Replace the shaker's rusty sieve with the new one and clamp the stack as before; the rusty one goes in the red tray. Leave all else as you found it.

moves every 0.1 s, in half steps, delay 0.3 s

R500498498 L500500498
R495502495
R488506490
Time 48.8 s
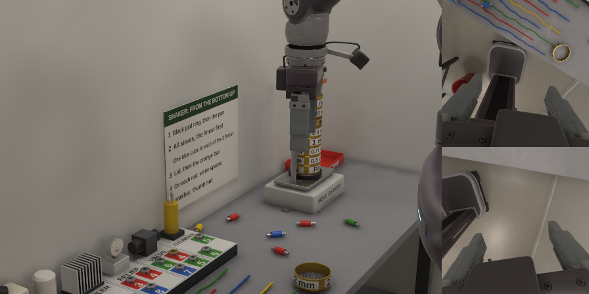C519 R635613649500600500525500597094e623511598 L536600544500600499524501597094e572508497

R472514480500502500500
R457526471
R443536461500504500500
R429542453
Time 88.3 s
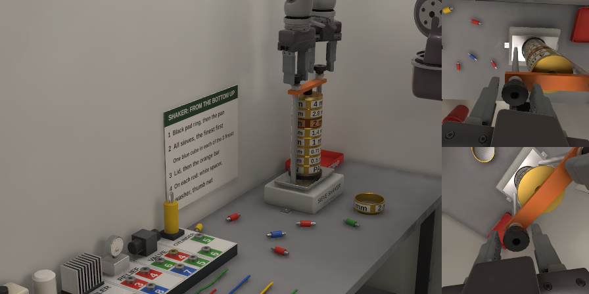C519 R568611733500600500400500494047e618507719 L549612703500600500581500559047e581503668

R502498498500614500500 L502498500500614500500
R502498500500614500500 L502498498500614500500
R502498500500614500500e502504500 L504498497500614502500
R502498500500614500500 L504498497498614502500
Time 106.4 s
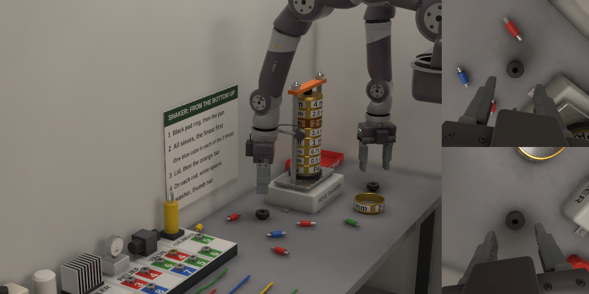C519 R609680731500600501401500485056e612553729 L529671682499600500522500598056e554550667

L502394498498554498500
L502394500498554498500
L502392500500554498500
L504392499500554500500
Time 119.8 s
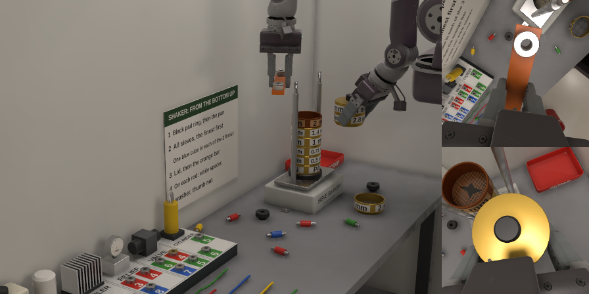C519 R590643718462582543575500567079e619527694 L537608674500600500599500488027e577498651

R546570569500536500500
R542568572500534500500
R537568573502534500500
R533570576502534502500
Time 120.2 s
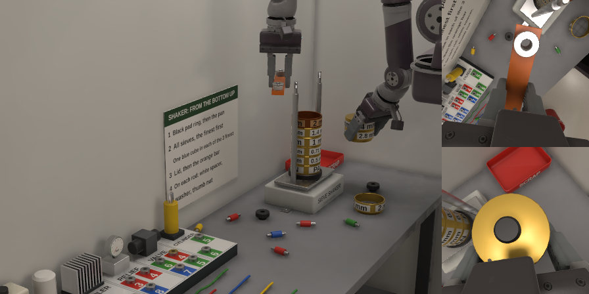C519 R600659733474582551589500545079e614542703 L537608674500600500599500488027e577498651

R528570572500534502500
R522568559500526500500
R515566544500520500500
R511564527500512502500
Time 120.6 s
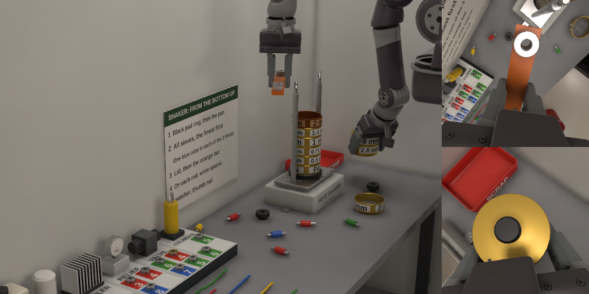C519 R606675749487582556598500522079e611558716 L537608674500600500599500488027e577498651

R506558513500506502500
R503542504
R500528500
R502518498
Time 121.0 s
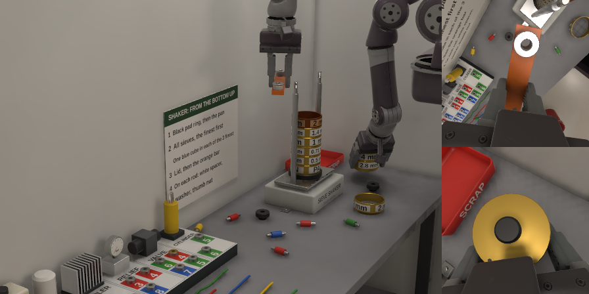C519 R609690756493582557599500512079e612572722 L537608674500600500599500488027e577498651

R500514498
hold
R500502498500500500500
hold
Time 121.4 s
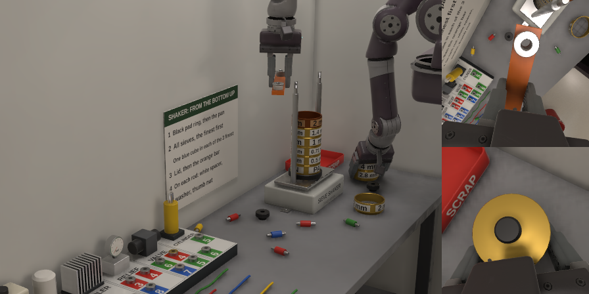C519 R609694756494582557599500512079e612577722 L537608674500600500599500488027e577498651

hold
hold
hold
R502498500
hold
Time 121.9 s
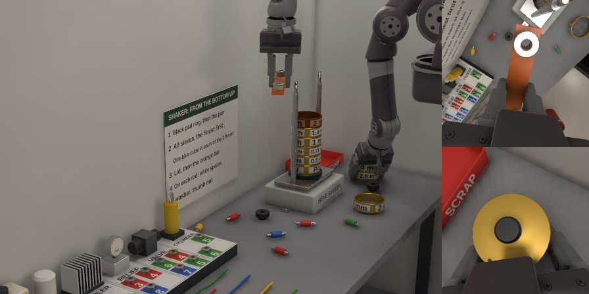C519 R609694755494582557599500512079e612578721 L537608674500600500599500488027e577498651

hold
hold
hold
hold
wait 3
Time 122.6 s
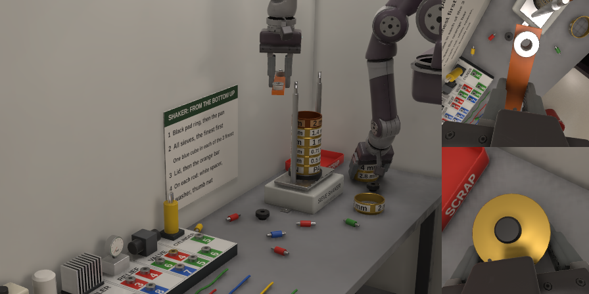C519 R609694756493582557599500512079e612577721 L537608674500600500599500488027e577498651

hold
hold
hold
R502498500500500500515
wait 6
R501492496
R502484489
R504464477
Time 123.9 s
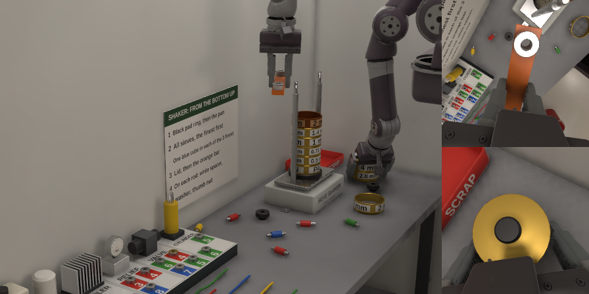C519 R609694755494582557599500512094e612577722 L537608674500600500599500488027e577498651

R505446467
R506434461
R505430459498496498500
R497432456493480497500
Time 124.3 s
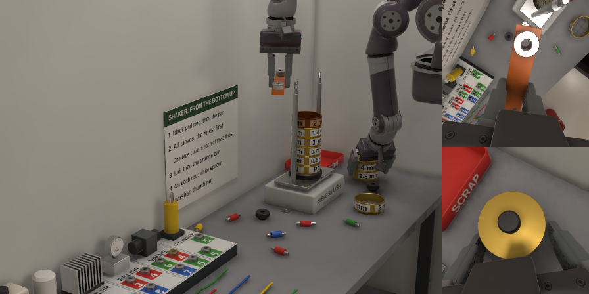C519 R609687751493582557599500512094e610570717 L537608674500600500599500488027e577498651

R484436452489462494500
R473436446483442495500
R465434439479426497500
R467434435473418496500
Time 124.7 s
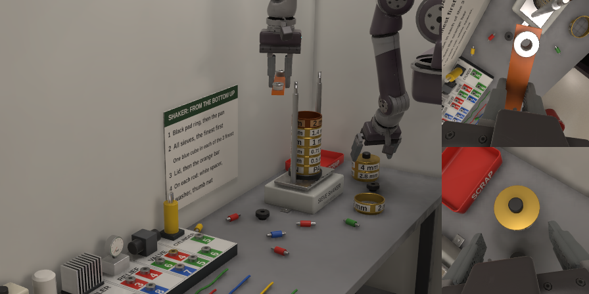C519 R608673742487584552597499526094e611555711 L537608674500600500599500488027e577498651

R466434431473418494500
R470432432478418488500
R475432433487418480500
R475430437496418474500
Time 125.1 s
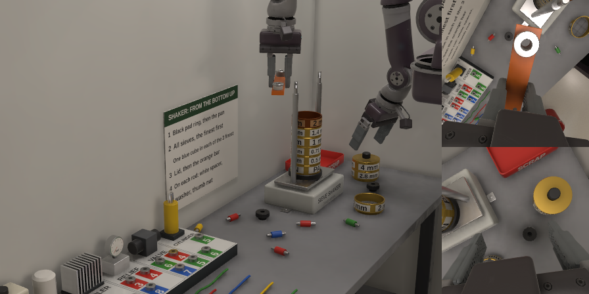C519 R599657726467593519563506578094e619537714 L537608674500600500599500488027e577498651

R476430441506420473500
R476428441510420474500e494434466 Le500502500
R476428439508420474500e484438466 Le500502500
R474432443508422476500
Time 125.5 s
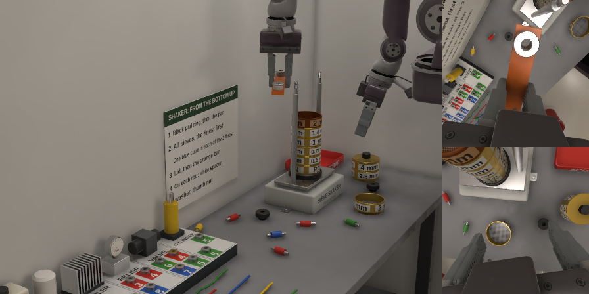C519 R595645715477597503517501599094e623521711 L537608674500600500599500488027e577498651

R469436448506424477500
R448450480503438481500
R423466513500458488500
R410486541499478494500
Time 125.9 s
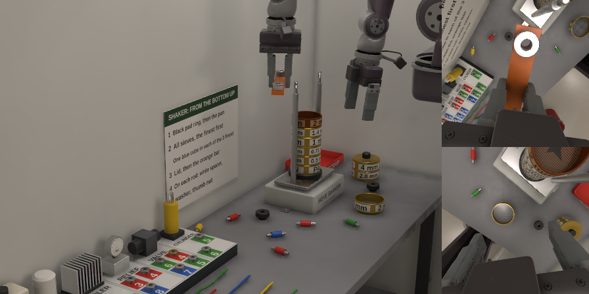C519 R589631704494600501461497592094e622510704 L537608674500600500599500488027e577498651

R410500556500492498500
R420506558
R433504550
R451502535
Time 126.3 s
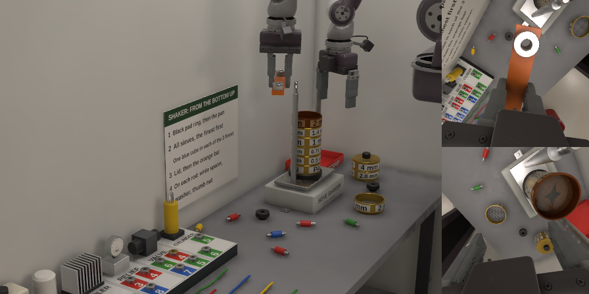C519 R569627712501600499443501582094e613514708 L537608674500600500599500488027e577498651

R471500521
R488498512
R497498505
hold
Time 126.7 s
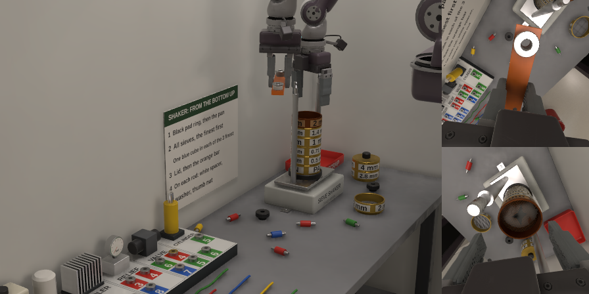C519 R559628718500600500443500582094e607520713 L537608674500600500599500488027e577498651

hold
R502508500
R502518498
R502536498
R502548498
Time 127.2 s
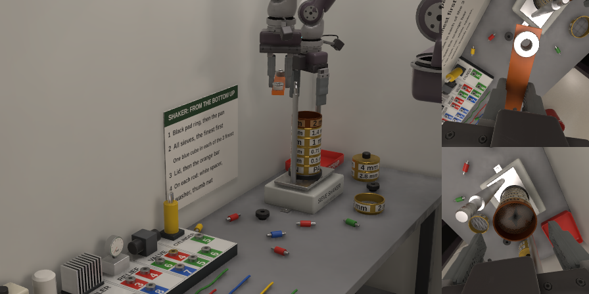C519 R559628719500600500443500582094e607520713 L537608674500600500599500488027e577498651

R504548499
R502540500
R502530500
R502520500
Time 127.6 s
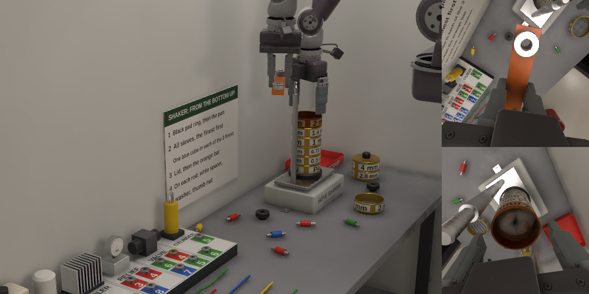C519 R559638718500600500443500582094e604527713 L537608674500600500599500488027e577498651

R504510501
hold
hold
hold
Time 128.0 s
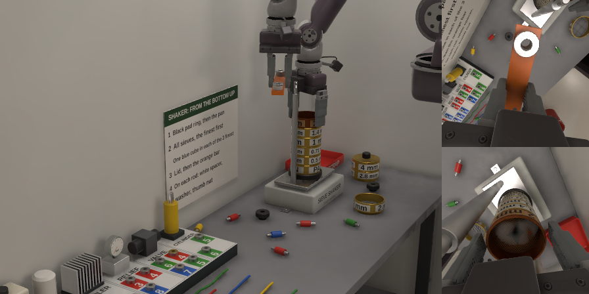C519 R559643718500600500443500582094e602531713 L537608674500600500599500488027e577498651

R502496500500500500478
hold
R502498500
hold
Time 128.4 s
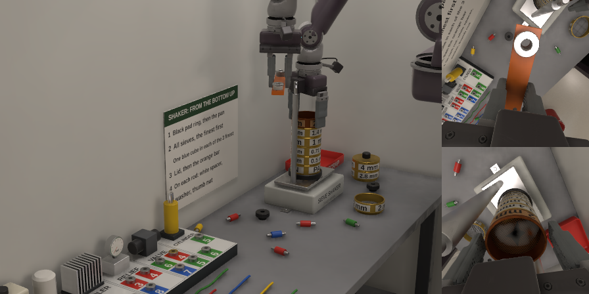C519 R559643718500600500443500582079e602531713 L537608674500600500599500488027e577498651

R502494500
R502490500
R502480500500500500490
R502472500
R504470499
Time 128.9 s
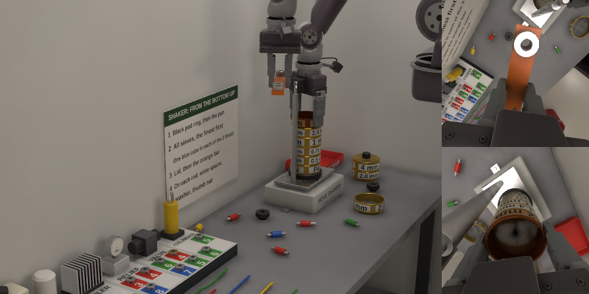C519 R559642718500600500443500582079e602530713 L537608674500600500599500488027e577498651

R504476499
R502484500
hold
hold
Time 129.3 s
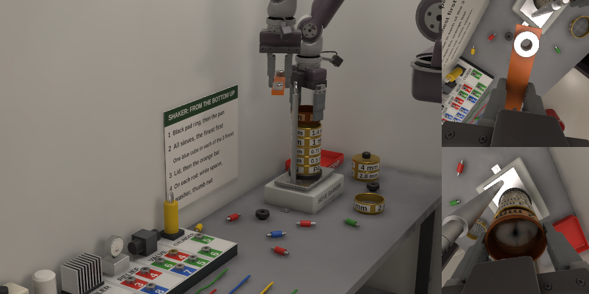C519 R559637718500600500443500582079e604526713 L537608674500600500599500488027e577498651

hold
R513498494
R526498486
R544496472
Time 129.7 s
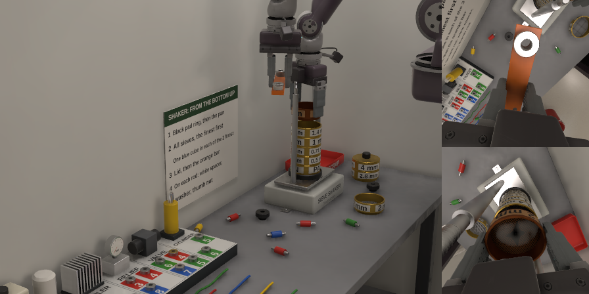C519 R559636718500600500443500582079e604526713 L537608674500600500599500488027e577498651

R560494462
R579494448
R590496444
R598500457500504498500
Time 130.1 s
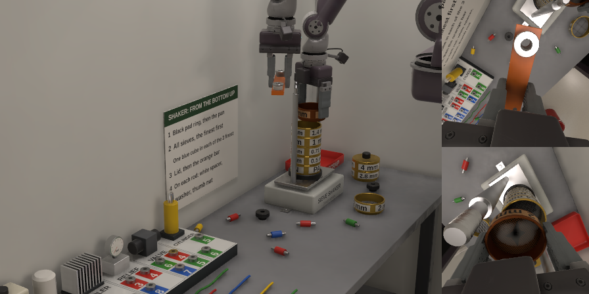C519 R567636713500600500443500582079e608522710 L537608674500600500599500488027e577498651

R602506479500512498500
R594516517500522498500
R582524555500532500500
R570528580500536500500
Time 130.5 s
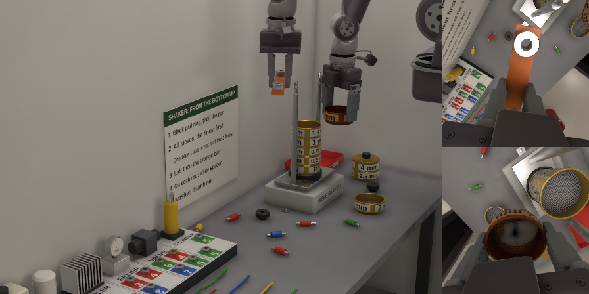C519 R586636704500600501447499585079e616515704 L537608674500600500599500488027e577498651

R557528588500538500500
R540530595500540500500
R525530599502540500500
R501530603502540500500
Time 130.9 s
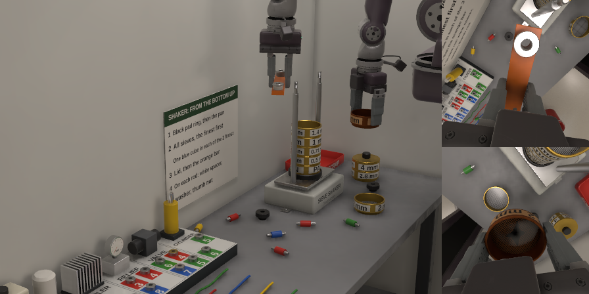C519 R601642718500600500469500595079e618517715 L537608674500600500599500488027e577498651

R481530603502540500500
R464530601502538500500
R455528597502538500500
R449526594502538500500
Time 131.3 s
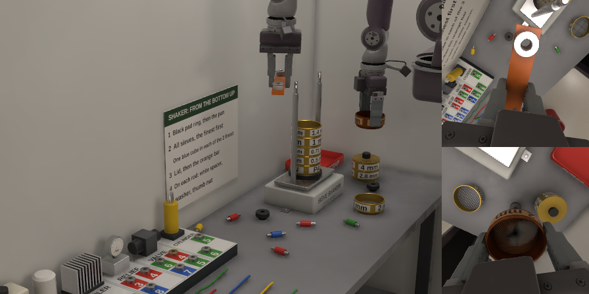C519 R602649739500600499498501600079e617524731 L537608674500600500599500488027e577498651

R444526590502536502500
R440528587502536502500
R435528586502536502500
R435532582502536502500
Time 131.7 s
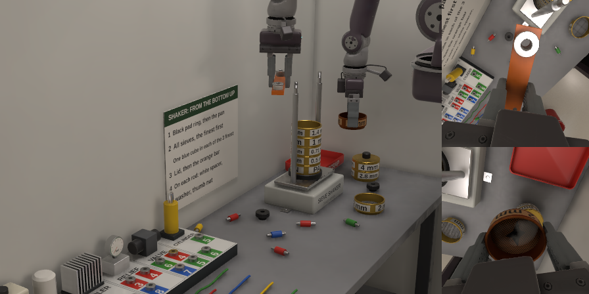C519 R591655759501600499525501597079e615534743 L537608674500600500599500488027e577498651

R437540573502534502500
R454552552502524502500
R473560533502514502500
R488550514
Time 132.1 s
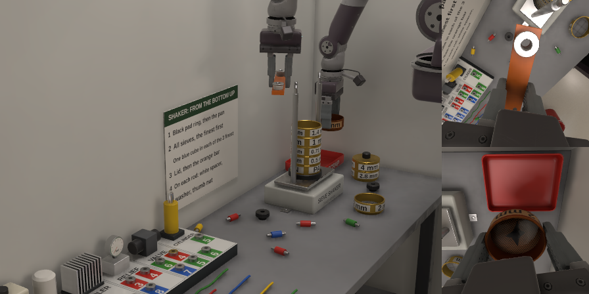C519 R578663776501600499549500587079e610549750 L537608674500600500599500488027e577498651

R495532505
R498512500
hold
hold
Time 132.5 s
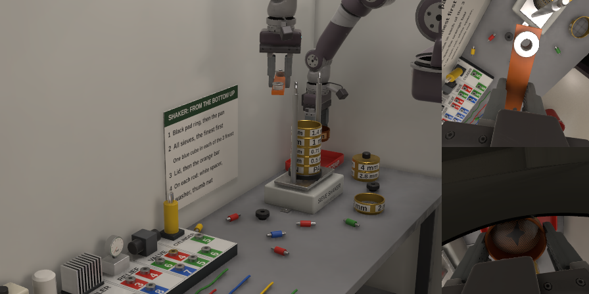C519 R574674780500600500555500584079e609562752 L537608674500600500599500488027e577498651

hold
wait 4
R500506500500502500500
R498518502
R497538505500502502500
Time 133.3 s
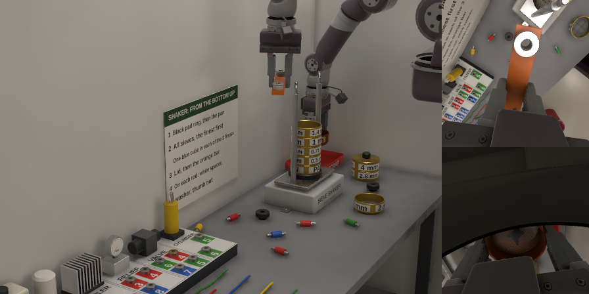C519 R574674780500600500554500584079e609563752 L537608674500600500599500488027e577498651

R497552507500502502500
R499558504
R498552502
R500540500
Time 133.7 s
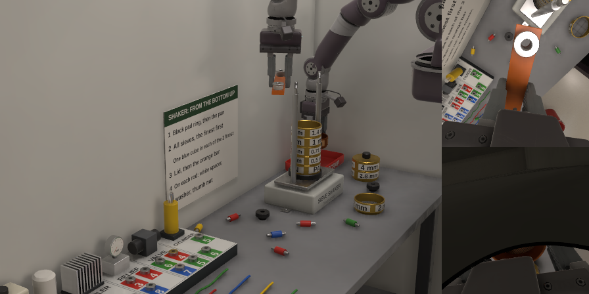C519 R573682781500600500556500583079e609572752 L537608674500600500599500488027e577498651

R502526498
R502518498
R502512498
R502506498
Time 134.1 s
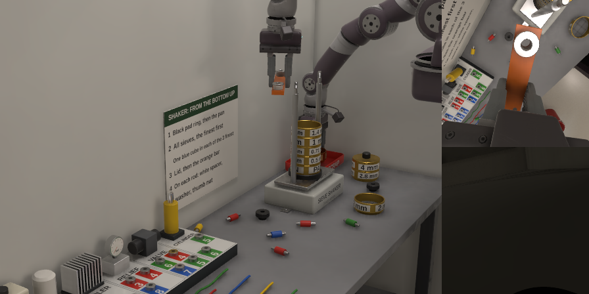C519 R573691782500600500556500583079e611583751 L537608674500600500599500488027e577498651

hold
hold
R502498500
R502500500
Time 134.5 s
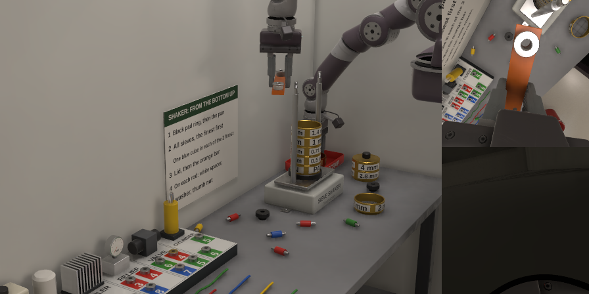C519 R573693782500600500556500583079e611586751 L537608674500600500599500488027e577498651

R502502500
R502496498
hold
hold
hold
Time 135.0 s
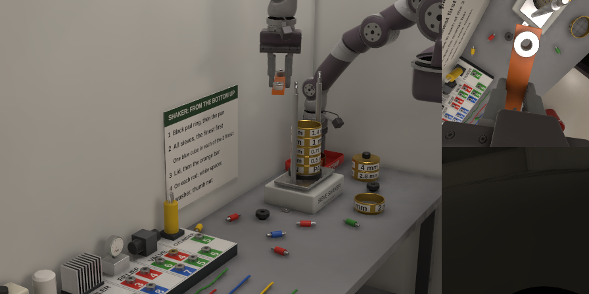C519 R573693782500600500556500583079e611586751 L537608674500600500599500488027e577498651

hold
hold
R502498500500500500515
hold
hold
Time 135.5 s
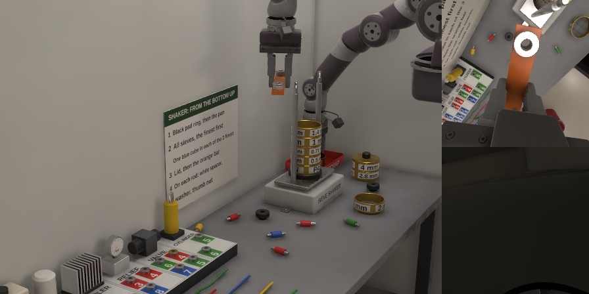C519 R573693782500600500556500583079e611586751 L537608674500600500599500488027e577498651

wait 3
R502496498
R502486498
R504474497
R502452500
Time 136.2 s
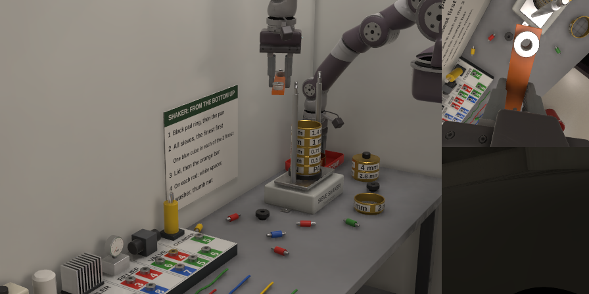C519 R573693782500600500556500583094e611586751 L537608674500600500599500488027e577498651

R504434497
R507420493500498500500
R513420484500494500500
R532436462500482498500
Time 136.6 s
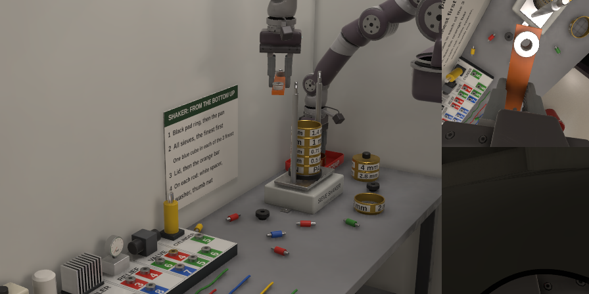C519 R573684782499600500556500583094e610575752 L537608674500600500599500488027e577498651

R553458440498472498500
R564480424498466498500
R567492418500464498500
R565498414500462498500
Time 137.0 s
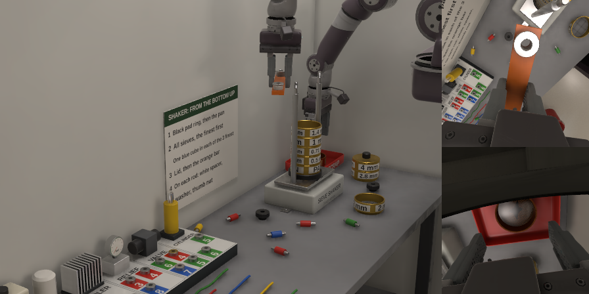C519 R579671775499600500546500589094e610556750 L537608674500600500599500488027e577498651

R560498413500462498500
R558500409498460498500
R556500408498460498500
R551500406500462500500
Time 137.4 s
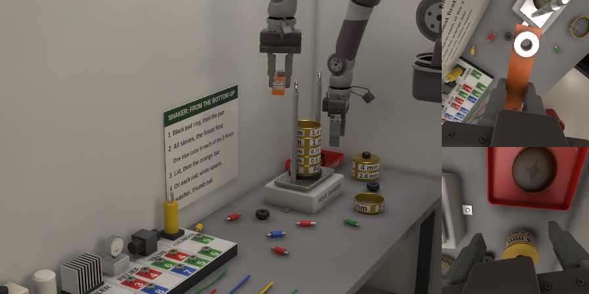C519 R592671757500600501520499598094e611547744 L537608674500600500599500488027e577498651

R543498404500462500500
R532498399500462498500
R521500397500460498500e473498423 Le500500498
R509500395500460500500
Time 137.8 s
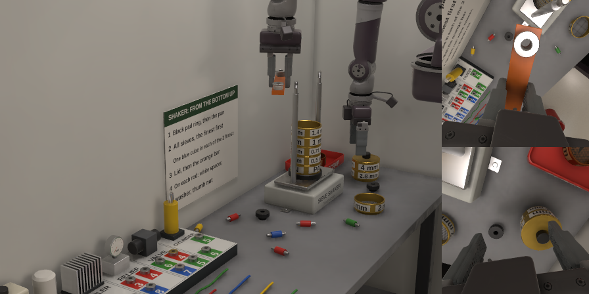C519 R602671737499600500492500600094e611544733 L537608674500600500599500488027e577498651

R495500395498460500500
R481500398498462500500
R476502403498464500500
R479514420498470500500
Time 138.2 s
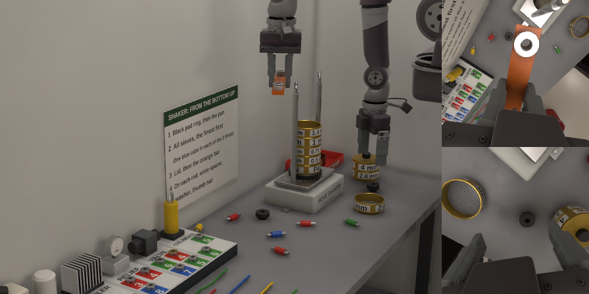C519 R605671718500600501467499594094e606543714 L537608674500600500599500488027e577498651

R482526442498478500500
R489530469498488500500e484530474
R496524488e480524489
R500512500
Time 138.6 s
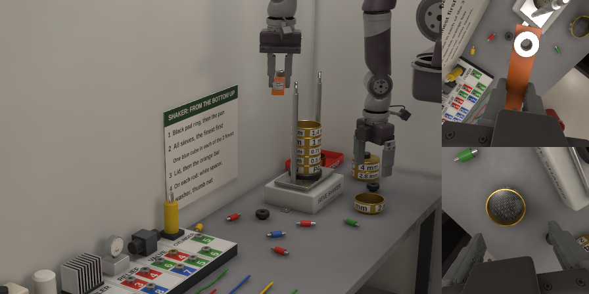C519 R600673700500600500445500584094e605546699 L537608674500600500599500488027e577498651

R502502502500500500500
hold
hold
R502510500
